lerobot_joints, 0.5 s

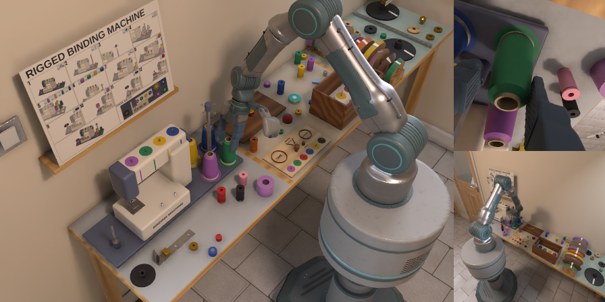R joints -19 41 111 34 37 -115, 465 242 104, -18 29 -94, -95 -28 10, 51. Torso joints 188. Base. Camera -504 868 1341, 57 -36 -74, -53 -85 0
{"j1.pos": -19.4, "j2.pos": 41.3, "j3.pos": 111.0, "j4.pos": 34.1, "j5.pos": 37.2, "j6.pos": -115.3, "grip.pos": 56, "t1.pos": 187.7, "forward.pos": 0.0, "left.pos": 0.0, "turn_left.pos": 0.0}

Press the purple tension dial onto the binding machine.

{"j1.pos": -16.9, "j2.pos": 37.7, "j3.pos": 112.5, "j4.pos": 32.6, "j5.pos": 39.1, "j6.pos": -113.7, "grip.pos": 56, "t1.pos": 187.7, "forward.pos": -0.1, "left.pos": 0.2, "turn_left.pos": 0.0}
